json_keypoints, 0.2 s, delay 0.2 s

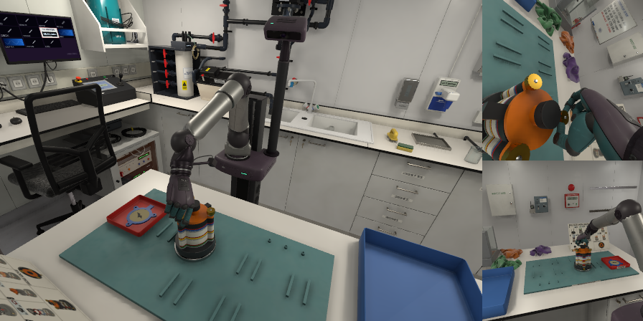R 682 105 162, 26 -22 -94, 63 78 -1, 9, tips 18 30 106, 18 63 108, 7 45 63, -10 43 56, -22 41 51. Base. Camera 1087 473 661, -81 -35 -47, -43 90 6
{"arm": {"points": [651.4, 130.6, 275.4, 673.3, 93.3, 162.6, 691.5, 115.7, 162.4], "thumb": [17.7, 30.4, 106.2], "index": [17.6, 63.4, 108.0], "middle": [6.7, 45.3, 62.6], "ring": [-9.9, 42.8, 55.7], "little": [-21.8, 41.4, 50.8]}, "base": [0.0, 0.0, 0.000]}

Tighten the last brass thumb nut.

{"arm": {"points": [658.9, 140.2, 276.4, 671.6, 99.9, 163.7, 688.5, 110.4, 163.6], "thumb": [20.5, 52.4, 93.2], "index": [23.6, 38.4, 92.0], "middle": [6.7, 44.5, 63.1], "ring": [-10.0, 43.0, 55.4], "little": [-21.1, 40.6, 51.5]}, "base": [0.0, 0.1, 0.000]}
